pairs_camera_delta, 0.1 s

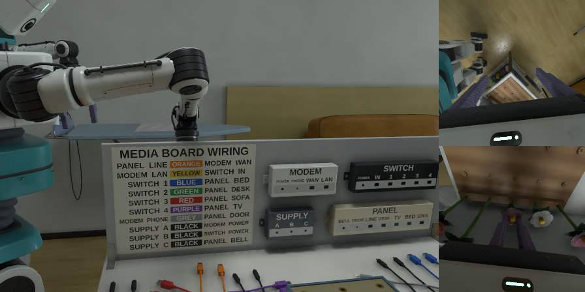R -91 158 1032, 2 99 -10, 99 -1 13, 26. L -501 -85 1296, 12 98 17, 39 -21 90, 128. Base. Camera 538, 2 -97 -23

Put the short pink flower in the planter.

R: position x=+0 y=+0 z=+0 rotation rx=+0.1 ry=+0.0 rz=+0.0 grip=-26 | L: position x=+0 y=+0 z=+0 | base forward=+0 left=+0 turn_left=+0.0
